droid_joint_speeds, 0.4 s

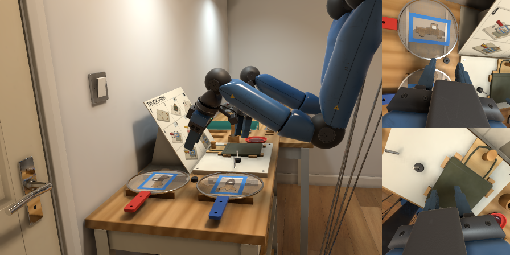R joints -12 1 120 5 -110 -30, 443 -122 102, 16 11 -98, 69 -73 3, 36. L joints 0 8 114 12 -95 0, 558 166 149, 46 -21 -86, -12 -98 18, 44. Torso joints 740. Base. Camera 257 1170 443, 28 -93 -23, -96 -27 -6

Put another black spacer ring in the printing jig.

[0.70, -0.04, -0.06, 0.12, 0.00, -1.20, 0.61, -0.37, 0.23, -0.55, -0.56, -0.16, 1.06, 0.53, 0.000, 0.000, 0.000, 0.000]
